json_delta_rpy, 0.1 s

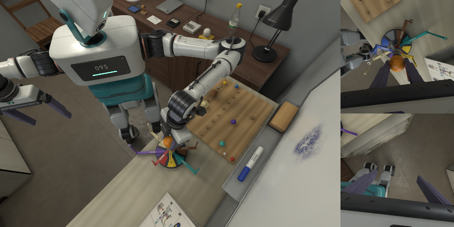R 283 -234 275, 0 0 -100, 0 -100 0, 128. L 442 205 178, 6 -20 -98, 96 30 0, 46. Base. Camera 636 200 785, -47 5 -88, 19 98 -5

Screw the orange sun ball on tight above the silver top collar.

{"left": {"position": {"x": 0.0, "y": -0.2, "z": 0.0}, "rotation": {"roll": 0.0, "pitch": 0.1, "yaw": -9.3}, "grip": 0.29}}
